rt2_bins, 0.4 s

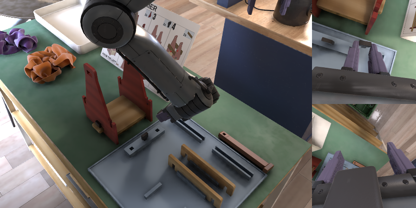R 461 58 1182, 0 0 -100, 0 -100 0, 94. L 212 378 939, 35 49 -79, 81 -58 0, 23. Base. Camera -437 374 1628, 71 3 -70, 4 -100 0

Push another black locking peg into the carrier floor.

0 128 128 128 128 128 128 0 166 125 141 127 129 202 255 128 128 128
